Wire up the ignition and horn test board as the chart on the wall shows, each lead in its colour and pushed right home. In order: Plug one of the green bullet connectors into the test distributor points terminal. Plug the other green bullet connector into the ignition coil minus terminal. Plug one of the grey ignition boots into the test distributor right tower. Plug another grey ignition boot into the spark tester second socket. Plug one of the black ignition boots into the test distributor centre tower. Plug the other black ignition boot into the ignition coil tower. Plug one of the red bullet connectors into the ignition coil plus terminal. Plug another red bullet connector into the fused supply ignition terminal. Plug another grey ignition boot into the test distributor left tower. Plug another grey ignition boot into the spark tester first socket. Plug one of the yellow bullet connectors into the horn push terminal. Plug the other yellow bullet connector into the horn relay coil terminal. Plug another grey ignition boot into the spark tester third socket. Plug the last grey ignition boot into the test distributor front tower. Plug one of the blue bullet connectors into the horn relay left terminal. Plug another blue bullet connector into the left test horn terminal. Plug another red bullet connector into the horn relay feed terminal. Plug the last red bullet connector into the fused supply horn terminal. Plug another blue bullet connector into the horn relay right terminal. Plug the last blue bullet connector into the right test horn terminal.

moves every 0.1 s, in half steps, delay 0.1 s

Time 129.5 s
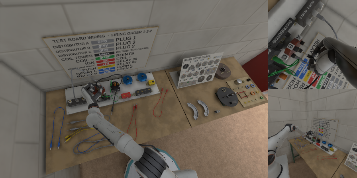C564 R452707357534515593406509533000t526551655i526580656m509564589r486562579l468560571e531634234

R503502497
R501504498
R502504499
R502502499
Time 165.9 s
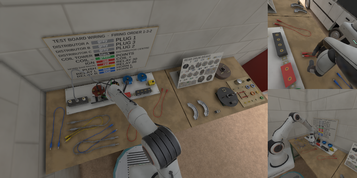C564 R519730323501597525585512448009t524545655i525589656m509562605r486557594l470556584e532603250

R527524484502456458500
R523532487501458460500
R514542492501470473500
R507548494502486485500
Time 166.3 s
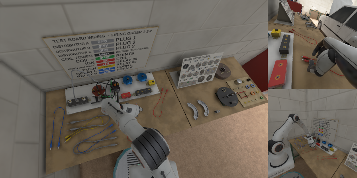C564 R526736321520594529597486478009t524545655i525589656m509562605r486557594l470556584e525607249

R503532497
hold
R501498498
hold
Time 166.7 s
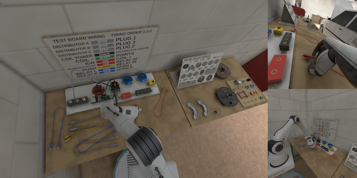C564 R526742321523592531597482481009t524545655i525589656m509562605r486557594l470556584e521612251

hold
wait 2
R502498499500504500500t500501500i500499500
R502500501501512502500t500504499i500496499m500500498r500500498l500500499
R504502505501520502500t500501500i500499500m499500500r501500500l501500500
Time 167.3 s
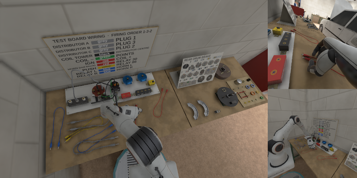C564 R526742320524592530596483478009t524545654i525589656m509562605r486557594l470556584e521612251

R505502505501522502500m500500501l500500501
R505502505501522504500m500500501r500500501
R504502505501522504500
R504504505501524502500
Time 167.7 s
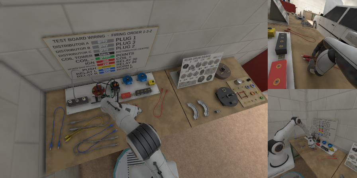C564 R527743322526593526591485462007t524546654i525588656m509562605r486557594l470556585e521616255

R505508505501522502500
R505508505501516504500
R502508501501508502500
R502510499
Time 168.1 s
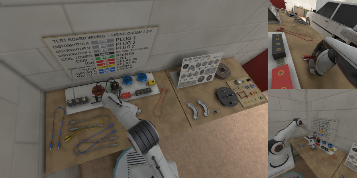C564 R527744323529593523585486450007t524546655i525588656m509562605r486557594l469556585e521620259

R502510499
R502508499501500502500
R501508498
R503508497
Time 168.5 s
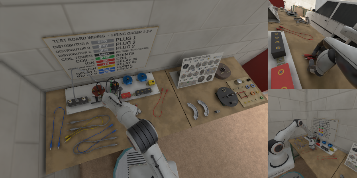C564 R527747323528593523585486449007t525547654i525588656m509562605r486557594l469556585e521622260

R504498499
R504496499t499498502
Rt499498502
hold
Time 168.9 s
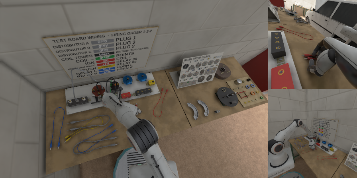C564 R527747323528593522585487449007t525547654i525588656m509562605r486557594l469556585e521622260

hold
hold
R503502497
hold
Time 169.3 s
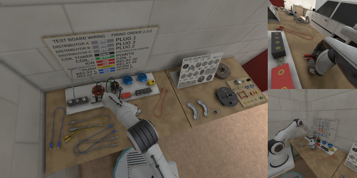C564 R527746323528593523585487449007t524546655i525588656m509562605r486557594l469556585e521622260

hold
Rt499502500i500497500
R503504497t499504500i500495500
hold
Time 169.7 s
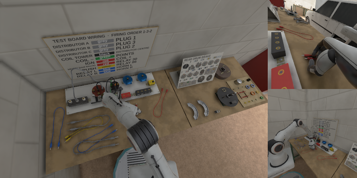C564 R527747323528593523585487449006t525547654i525587657m509562605r486557594l469556585e521622260

Rt500503500i501495500
Rt500502501i501495500
Ri501495500
Rt499502501i500495500
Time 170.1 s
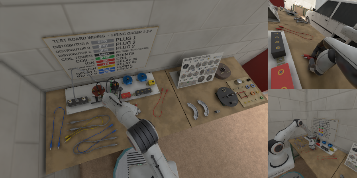C564 R527747323528593523585487449000t525551654i526581657m509562605r486557594l469556585e521622260

Rt500501499i500497498r500500499l501500499
Rt500507497i501493496m500500496r500500496l501500496
Rt501511495i502489494m500499495
Rt501512495i502489494m500500495r500500496l501501496
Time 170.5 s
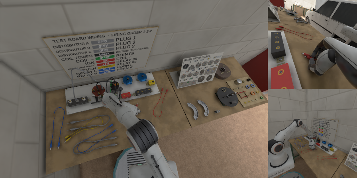C564 R527747323528593523585487449000t525552654i526578656m509562603r486557591l470556582e521622260

Rm500500495r500500496l501501496
Rm500500496r500500496
Ri502489494m500500496r500501496l500501497
Rm500500496r500501496l500501497
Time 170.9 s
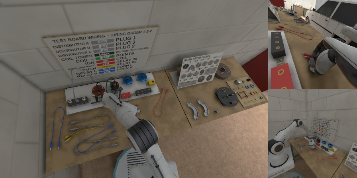C564 R527747323528593523585487449000t525552654i526578656m509562597r486557586l470557578e521622260

Rm500500496r500501496l500501497
Rm500500496r499501496l500501497
hold
Rm500501497r499502498l500501498
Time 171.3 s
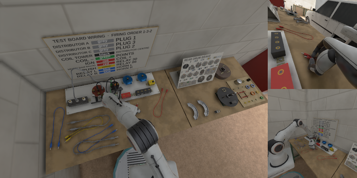C564 R527747323528593523585487449000t525552654i526578656m509562592r486558581l469558574e521622260

hold
Rm500502498r500502499
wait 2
R503488497
R504476499
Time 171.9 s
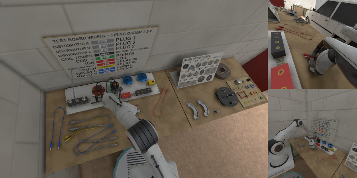C564 R527747323528593523585487449000t525552654i526578656m509564589r486560580l469559572e521622260

R512478507503494503500
R523490514505488509500t500508496i501492496r499501499
R528496517507486510500t500505498i501495498
R525496514507488510500t500506497i501493497
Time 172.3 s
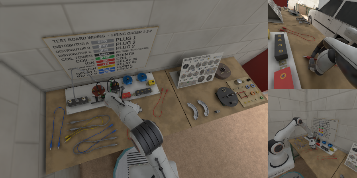C564 R530744325523594526588491454000t525552654i526578656m509564589r485560580l469559572e524617258

R515498508504492507500t500508496i501492496
Rt501509496i502491496
R501498498t500508496i501492496
Rt500505497i501495497
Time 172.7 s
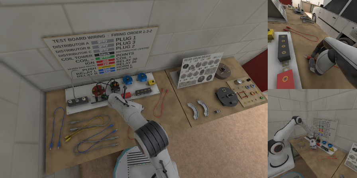C564 R532744327517594529591496458000t525552655i526578657m509564589r485561579l469559572e527613257

hold
hold
Rt500506498
R502502499
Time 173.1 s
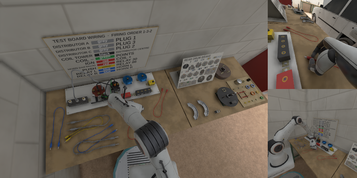C564 R532744327518594529591496458000t525552654i526578656m509564589r485561579l469559572e527613257

R502508499
R502510499
R502496499t501507497i501494498
hold
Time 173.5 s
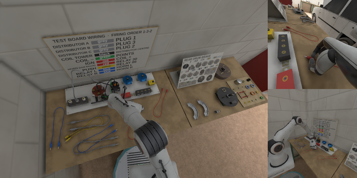C564 R532744327518594530591496458000t525552655i526577656m509564589r485561579l469559572e527614257

R504498499i501494497
hold
hold
hold
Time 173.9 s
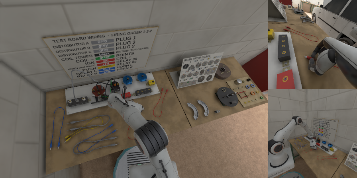C564 R532744327518594529591496458000t525552655i526577657m509564589r485561579l469559572e527613257

Rt501504498i501496498
Rt500501500i500499500
Rt500499500i500501500
Rt500498500i500502500
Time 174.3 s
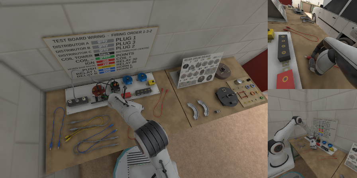C564 R532744327518594529591496458000t525552655i526577657m509564589r485561579l469559572e527613257

Rt500497500i500503500
Rt500497500i499503500
Rt500496500i499506500m500499505r500499502l501498503
Rt500498500m500498510r500499505l500499505
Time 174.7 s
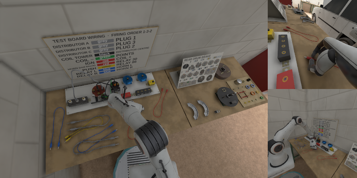C564 R532744327518594529591496458003t525549655i526581657m509564589r485561579l469559572e527613257

Rm500497511r501496507l501496505
Rm499499510r500498508l501498507
Ri500501500r500500506l500500505
R502500499r500500506l501500505
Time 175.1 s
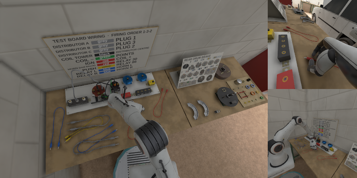C564 R532744327518594529591496458005t525547655i525586657m509561602r486557589l469555580e527613257

R502502499m500501502r500500503
R501504498m500501502r500500503l501500502
R501504498r500500501l500500501
R501504498m500500501
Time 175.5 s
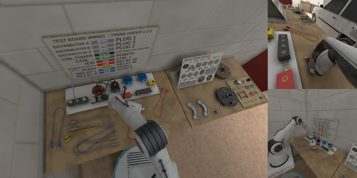C564 R532745327518594529591496458006t525547655i525587657m509562605r486558593l470556584e527614257

R502504499
R502504499l501500500
R502504499
R502504499
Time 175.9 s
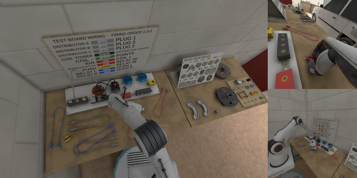C564 R532746327518594529591496458006t525547655i525587657m509562605r486557593l470555584e527615258

hold
Ri500499500
hold
hold
Rt500501499
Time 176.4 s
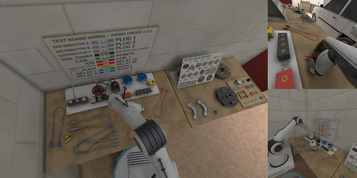C564 R532747327518594529591496458006t525547655i525587657m509562605r486557593l470555584e527615258

hold
Ri500498499
R502500499
hold
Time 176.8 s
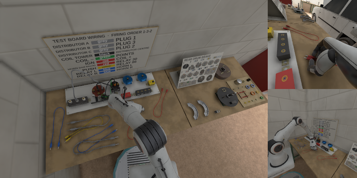C564 R532747327518594529591496458006t525547654i525587657m509562605r486557593l470555584e527615258

hold
hold
Rt500502499i500497499m500500499r500500499l500500499
Rt501505498i501495498m500500496r500500496l500501497
Rt501508497i502492497m500500495r500500496l501500496
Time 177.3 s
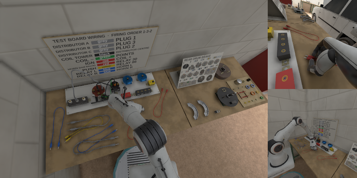C564 R532747328518594529591496458005t525547654i525586656m509562604r486557593l470555584e527615258

Rt501510496i502490496m500500495r500500496l501501496
Rt501511495i502490495m500500495r500500496l501501496
Ri501490495m500500496r500501496l501501497
Rt501512495i502489495m500500496r500501496l500501497
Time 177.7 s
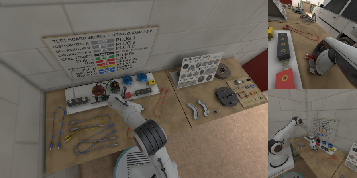C564 R532747328518594529591496458004t525548654i526585656m509562597r486557587l470557578e527615258

Ri502489495m500500496r500501496l500501497
Ri502489495m500500496r499501496l500501497
Rm500501496r499501496l500501497
Rm500501497r500501497
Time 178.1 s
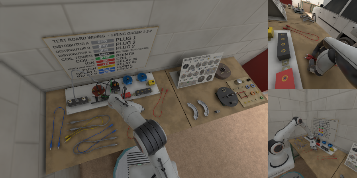C564 R532747328518594529591496458004t525548654i526585656m509562592r486559582l469558575e527615258

Rm500502498r500502498l500501498
Rm500501498
Rm500501499r499502499
R501500498
hold
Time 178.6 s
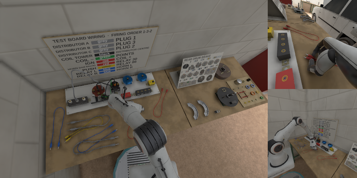C564 R532747328518594529591496458005t525548654i526585656m509564589r486561579l469559572e527615258

hold
hold
Rr501500500l499500500
hold
hold
Rl501500500
Rr499501500l502500500
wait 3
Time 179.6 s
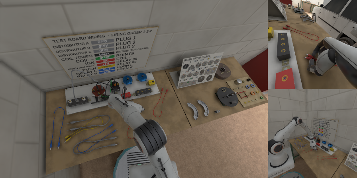C564 R532747327518594529591496458005t525548654i526585656m509564589r486562579l468559572e527615258

hold
hold
Rl499500500
hold
hold
Rl501500500
hold
Rl502500500
hold
Rl501500500
Rr500500499l499500500
hold
hold
Rl501500500
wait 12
Rt501511496i502491496
Rt500505498i500496498
Rt500499500i499500500r501500500l499500500
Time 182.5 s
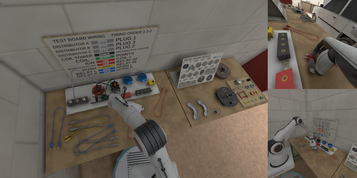C564 R532747327518594529591496458005t525548654i526585656m509564589r486562579l468560572e527615258

Ri500501500
Rt500498500i500502500
Rt500498500r499500500l501500500
hold
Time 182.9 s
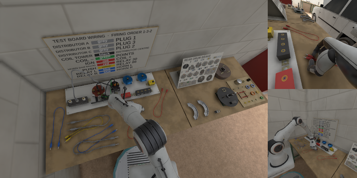C564 R532747327518594529591496458007t525547654i525587656m509564589r487562579l467559572e527615258

R502494499
R502490499
R502486499i500501500m500498507r500499502l502497503
R501482498m500497510r500497509l502496506
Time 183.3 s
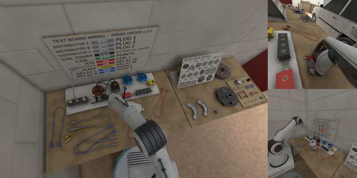C564 R532746327518594529591496458008t525546654i525587656m509564589r486561579l468559572e527615258

R502480501499498502500m500498511r500498506l501498506
R506482507493496504500m500500508r500498509l501499504
R510486512489496505500m500500503r500498507l501500502
R510488514487496506500t499500500m500500503r500498505l501500502
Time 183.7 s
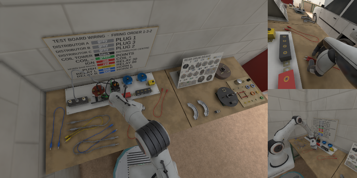C564 R533743328515595526592496460008t525545654i525588656m509561602r486558589l469556579e528612257

R510492514489496505500m500501503r500500503l500500502
R508496512491498505500m500501503l500500502
R506498507493498504500l500500502
Rl501500503
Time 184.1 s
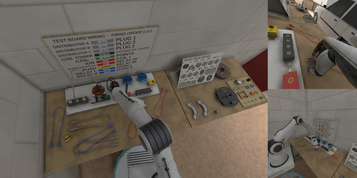C564 R534741331511598519593497462008t524545654i525588656m509562605r486557594l469556581e531613259

hold
Rl501500502
hold
Rl500500501
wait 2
R502498499
R501498504504500499500
